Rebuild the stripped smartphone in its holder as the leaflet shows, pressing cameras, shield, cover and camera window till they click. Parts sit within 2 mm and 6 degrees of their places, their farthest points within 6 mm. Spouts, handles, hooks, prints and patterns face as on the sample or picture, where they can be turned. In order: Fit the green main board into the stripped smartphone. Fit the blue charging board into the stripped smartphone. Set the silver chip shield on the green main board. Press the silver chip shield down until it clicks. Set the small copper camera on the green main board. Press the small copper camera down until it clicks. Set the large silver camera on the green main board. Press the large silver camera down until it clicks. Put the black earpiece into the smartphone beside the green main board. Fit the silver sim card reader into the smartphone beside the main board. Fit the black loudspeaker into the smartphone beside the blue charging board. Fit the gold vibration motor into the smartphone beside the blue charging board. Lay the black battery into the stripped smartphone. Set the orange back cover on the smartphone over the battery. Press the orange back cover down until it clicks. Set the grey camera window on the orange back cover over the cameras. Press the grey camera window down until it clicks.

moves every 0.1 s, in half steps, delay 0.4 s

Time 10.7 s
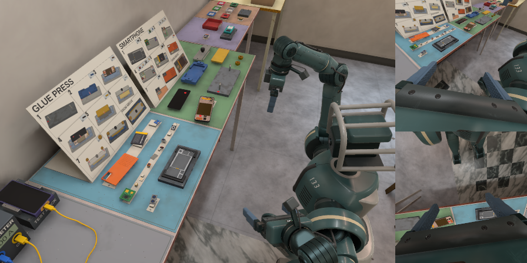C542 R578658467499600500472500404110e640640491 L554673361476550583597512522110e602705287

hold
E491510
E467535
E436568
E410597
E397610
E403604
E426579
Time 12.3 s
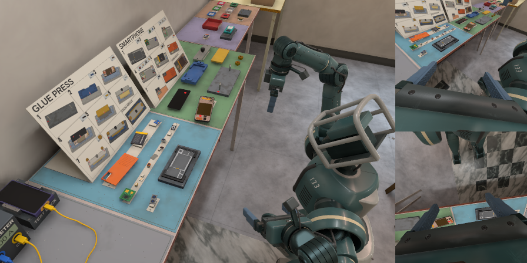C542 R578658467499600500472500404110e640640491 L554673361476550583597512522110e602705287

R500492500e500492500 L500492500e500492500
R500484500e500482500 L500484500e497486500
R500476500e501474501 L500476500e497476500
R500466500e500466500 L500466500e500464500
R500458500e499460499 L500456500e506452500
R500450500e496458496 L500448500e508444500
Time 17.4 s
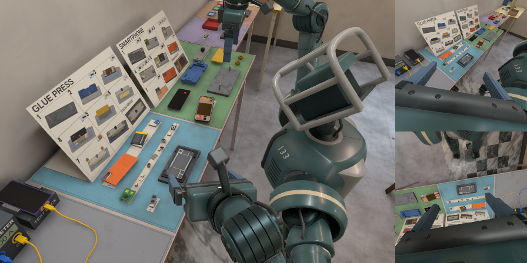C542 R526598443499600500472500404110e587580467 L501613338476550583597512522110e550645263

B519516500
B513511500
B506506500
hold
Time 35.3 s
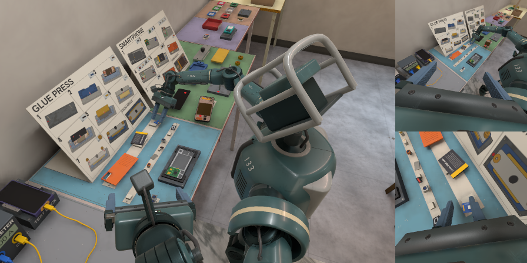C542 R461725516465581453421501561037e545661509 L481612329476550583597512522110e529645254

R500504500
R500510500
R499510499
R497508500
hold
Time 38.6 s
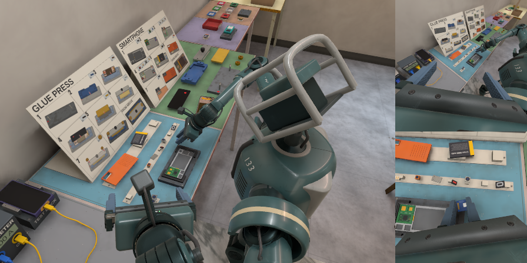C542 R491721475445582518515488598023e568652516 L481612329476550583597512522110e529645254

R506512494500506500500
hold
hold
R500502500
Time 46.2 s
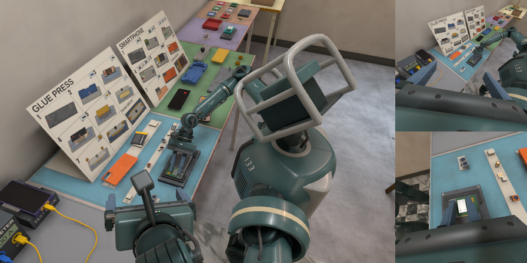C542 R488726436475569432406500535024e559660514 L481612329476550583597512521110e529645254

hold
R499498501
R499500501500500500483
hold
hold
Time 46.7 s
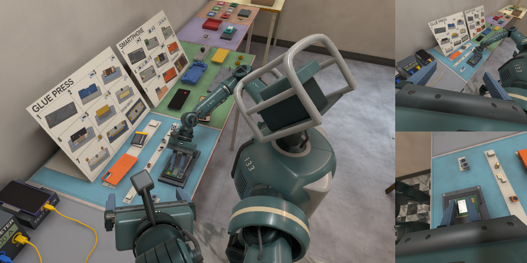C542 R488725436476570432406500534024e559660514 L481612329476550583597512521110e529645254

hold
hold
R500506500
R503514500
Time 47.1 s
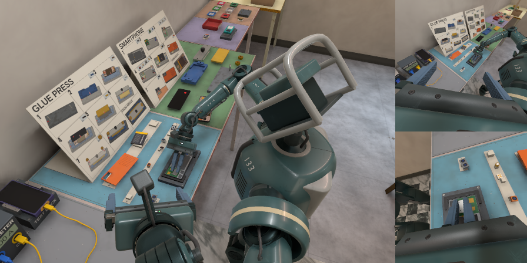C542 R488725436476570432406500534004e559660514 L481612329476550583597512521110e529645254

R503520500
R506526503
R507532504
R507536504
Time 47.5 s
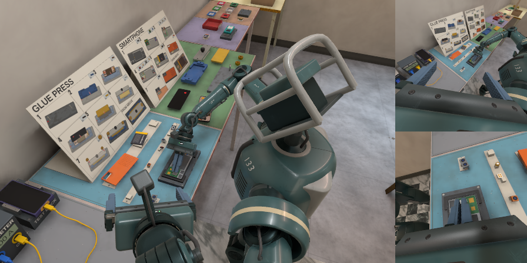C542 R488726436475569432406500535004e559660514 L481612329476550583597512521110e529645254

R508538503
R508538503
hold
hold
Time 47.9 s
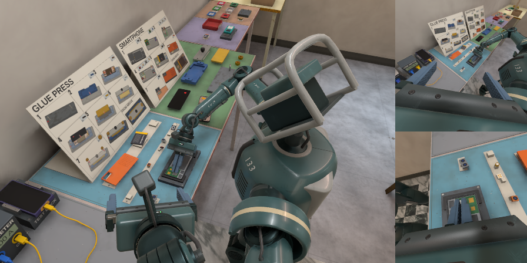C542 R488726436473568431406498535004e560661514 L482612328475550583597512522110e529645254

R506526503
R504514501
R501504499
R500492497
R493480501
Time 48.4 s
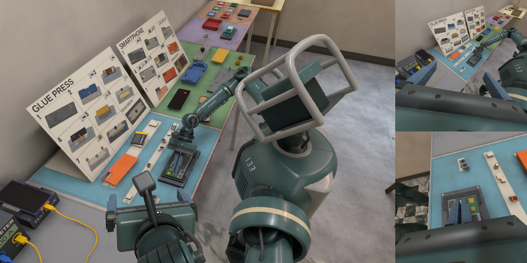C542 R488726436473567431406499535004e560662514 L482612328475550583597512521110e529645254

R482472507499500501500
R459474518494504503500
R435478527490506504522e476504493
R419488534487506504500
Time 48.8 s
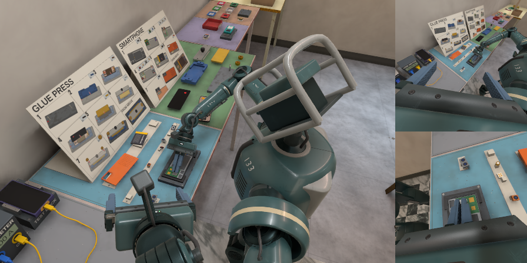C542 R488725436475569432406501534004e559660514 L481613329476550583597512521110e529645254

R415500535487506504500
R422516531489504505500
R435528527491504506500
R459530518494504503500
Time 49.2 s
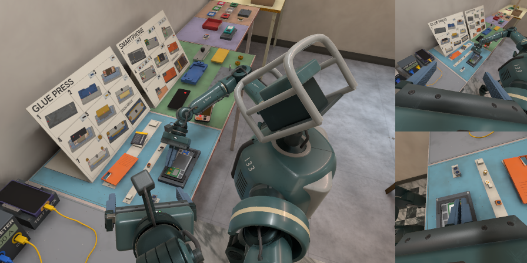C542 R477719441472565429407500537011e555662513 L481612329476550583597512522110e529645254

R480526508
R494516503
hold
hold
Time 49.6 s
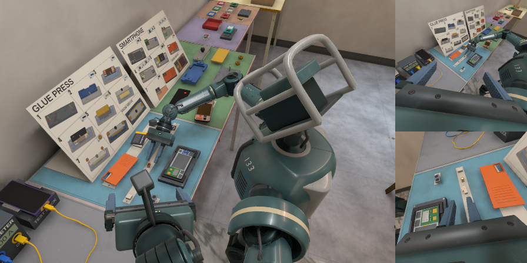C542 R461723447468558425408501540026e547669508 L481612329476550583597512522110e529645254

R500508500
R500514500
R500510500499500501485
hold
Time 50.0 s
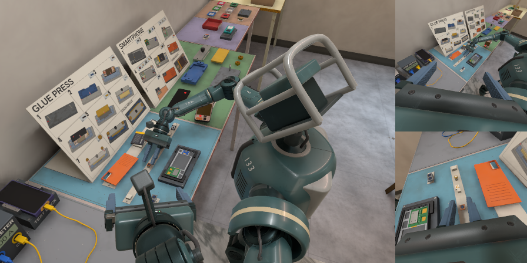C542 R459726448467557425409501541026e546670508 L481612329476550583597512522110e529645254

hold
hold
hold
hold
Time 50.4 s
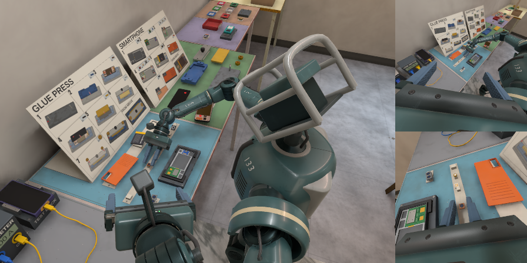C542 R459728448467557425409500541016e546672507 L481612329476550583597512521110e529645254

R503494500
R504482499
R518470493
R543460487501496499500
R565466481501494499500e546466525
R581482477500492500500
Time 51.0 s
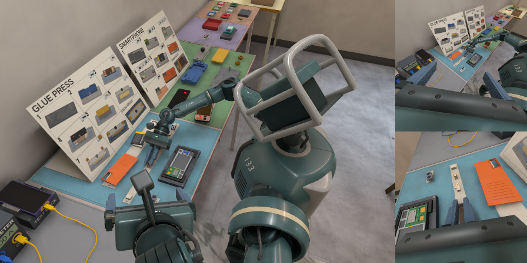C542 R460727448467557425409500541012e547671508 L481612329476550583597512521110e529645254

R578500477
R563516481500494500500
R541522485
R521520493
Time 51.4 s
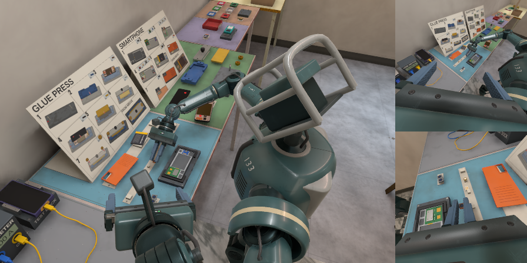C542 R471719444469557424408500538012e556665513 L481613329476550583597512521110e529645254

R507514499
R500508500
hold
R500500500
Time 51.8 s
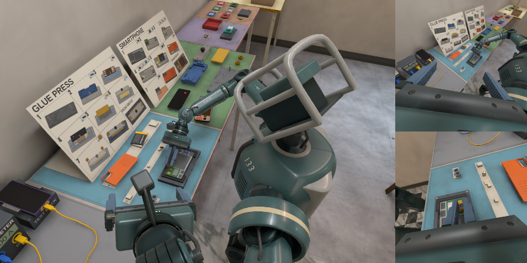C542 R483722441472557423406500535012e562665514 L481612329476550583597512521110e529645254

hold
hold
R500502500
R500504500
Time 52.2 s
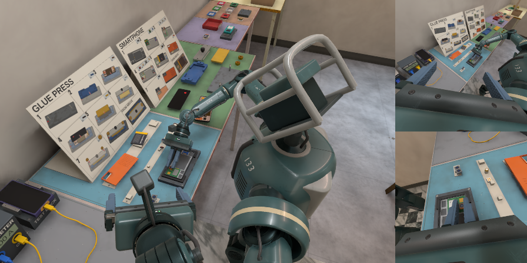C542 R483724441472557423406500535012e562666514 L481612329476550583597512522110e529645254

R500504500
R500502500500500500505
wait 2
R500498500
R500494500
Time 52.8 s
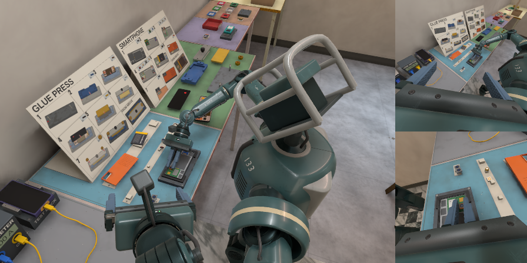C542 R483725441472557423406500535017e562666514 L481612329476550583597512522110e529645254

hold
hold
R500500500500500500483
hold
hold
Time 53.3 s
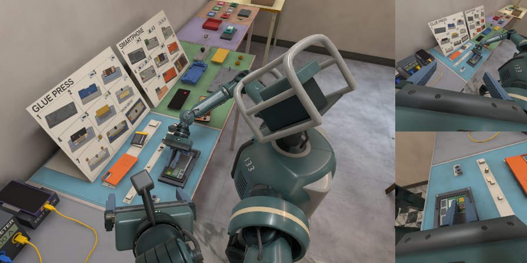C542 R483724441472557423406500535017e562666514 L481612329476550583597512522110e529645254

hold
hold
R501506501
R501512501
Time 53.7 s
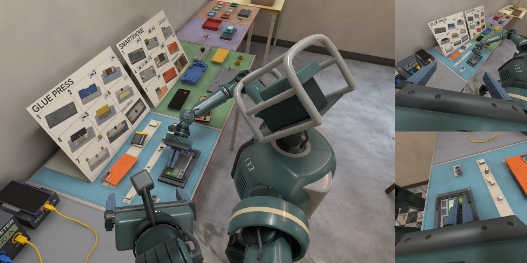C542 R483724441472557423406500535000e562666514 L481612329476550583597512522110e529645254

R501516501
R504520501
R504526501
R506530503
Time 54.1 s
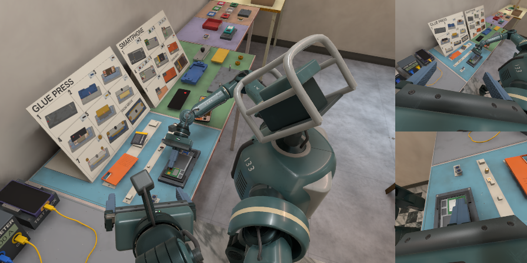C542 R483725441472557423406500535000e562666514 L481612329476550583597512522110e529645254

hold
hold
hold
R504522501
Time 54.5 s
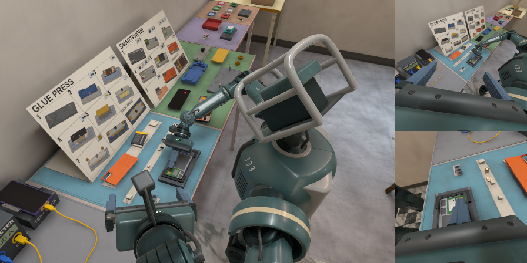C542 R483725441471556422406499535000e563667514 L481612328475550583597512522110e529645254

R503512500
R500502500
R499492501
R497482508
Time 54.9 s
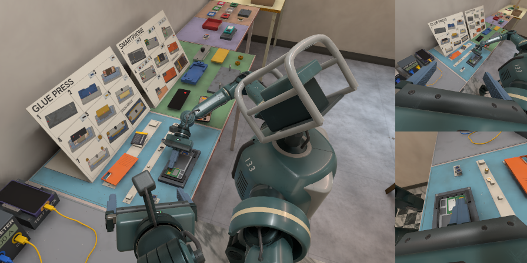C542 R483725441470555422406499535000e563667514 L481612328475550583597512521110e529645254

R494476523
R485478551500502500500
R478480577500504500529e513486504
R477488592500506500500e508488503
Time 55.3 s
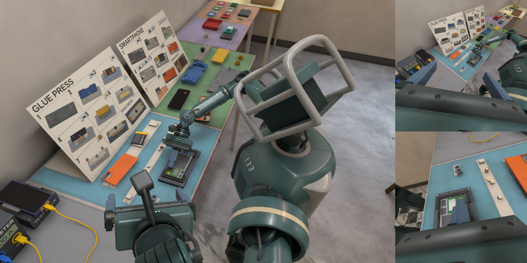C542 R483723442472557423406500535000e563666514 L481613329476550583597512521110e529645254

R476494596500506500500
R476502596500506500500
R475510594
R475520589500504500500
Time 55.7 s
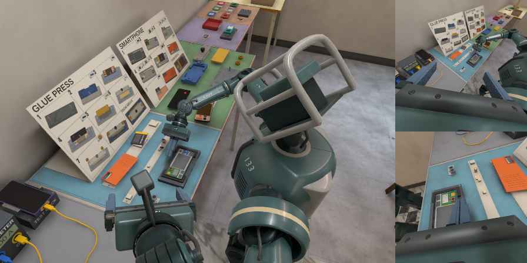C542 R479719457470557424407500537009e565663515 L481612329475550583597512522110e529645254

R479528579500506500500
R486530552
R493526524
R497516508
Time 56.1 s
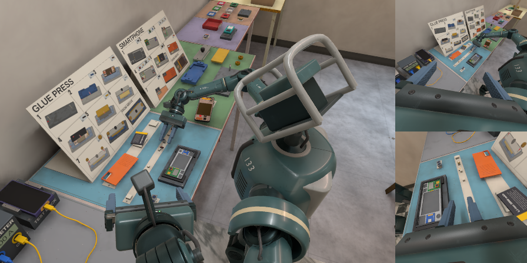C542 R473721478467557425409500541029e563665514 L481612329476550583597512522110e529645254

hold
hold
R500508500
R500512500
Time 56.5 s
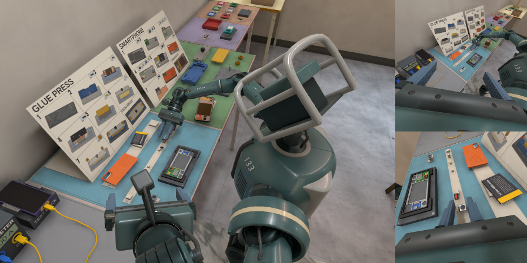C542 R471726485466557425409500542029e560668513 L481612329476550583597512522110e529645254

R500510500500500500484
hold
R501500499
hold
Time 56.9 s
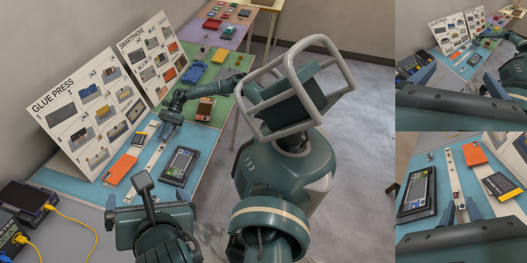C542 R471727485466557425409500542029e559669513 L481612329476550583597512521110e529645254

R500500500
hold
R500494497
R500482492
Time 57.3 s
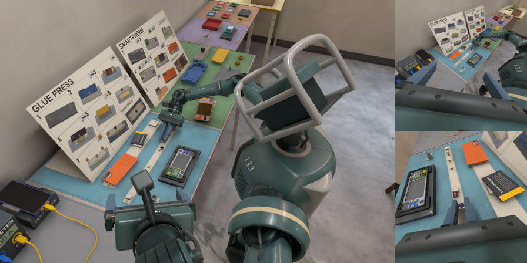C542 R471728485466557425409500542015e559669513 L481612329476550583597512521110e529645254

R505472473
R512466444500498500500
R517470422500496500500e520476509
R517478411500494500500
R518486407
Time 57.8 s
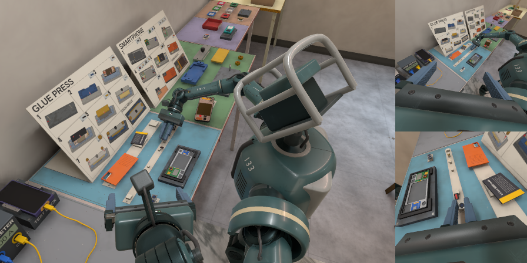C542 R472724482466557425409500542015e561667514 L481612329476550583597512521110e529645254

R518494404499496499500
R518498407500494500500
R518504407500494500500
R517510414
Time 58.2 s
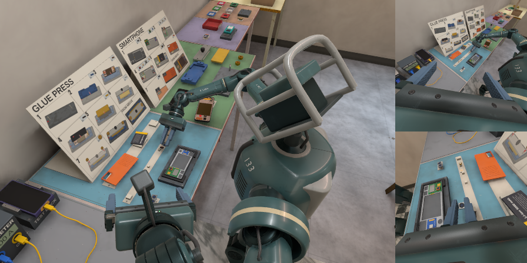C542 R476719463468557425408500539015e564664515 L481613329476550583597512521110e529645254

R514516428499496501500
R511518451
R506518475
R503514489
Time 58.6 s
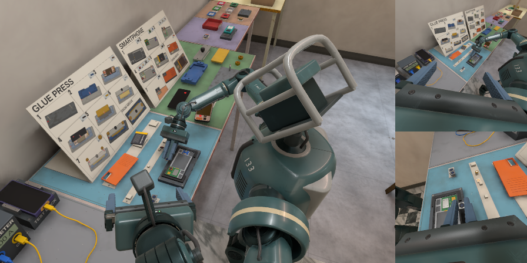C542 R480720443471557424407501536015e561665514 L481613329476550583597512522110e529645254

hold
R500502500
hold
hold
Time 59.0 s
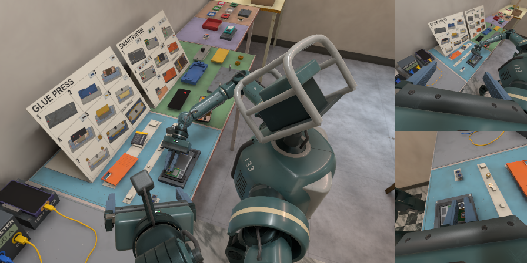C542 R481724436472557423406500535015e559667513 L481612329476550583597512522110e529645254

R499502501
R500504503
hold
R500502500500500500505
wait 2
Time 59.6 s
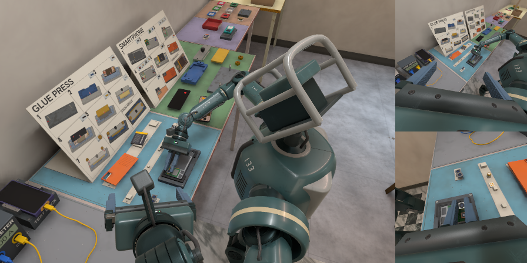C542 R481724436472557423406500535015e559667513 L481612329476550583597512522110e529645254

R500496500
R500494500
hold
R500498500
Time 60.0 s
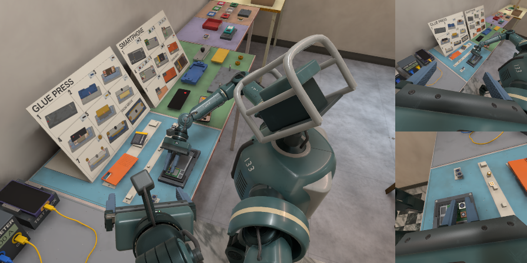C542 R481725436472557423406500535020e559667513 L481612329476550583597512522110e529645254

R500498500500500500480
hold
hold
hold
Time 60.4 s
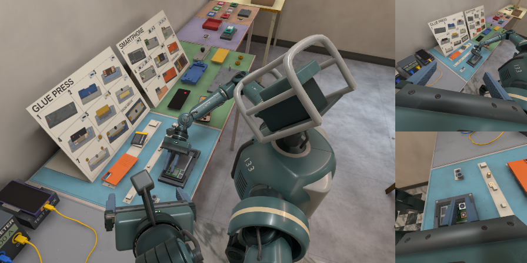C542 R481724436472557423406500535020e559667513 L481612329476550583597512522110e529645254

hold
hold
R500502500
R500506500
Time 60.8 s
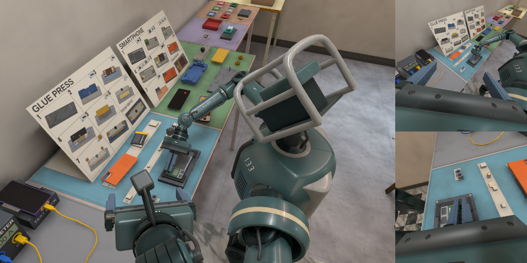C542 R481724436472557423406500535000e559667513 L481612329476550583597512522110e529645254

R500512500
R501516501
R504520501
R506526503e496502499
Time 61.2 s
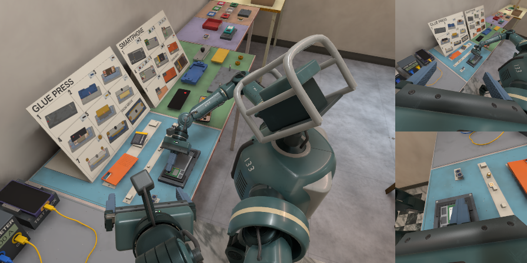C542 R481724436472557423406500535000e559667513 L481612329476550583597512522110e529645254

R506530503
R506530503
hold
hold
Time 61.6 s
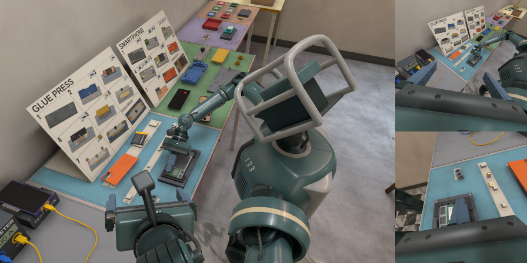C542 R481725436471555422406499535000e559668513 L481612328475550583597512522110e529645254

hold
R504520501
R504512501
R500502500
R499492501
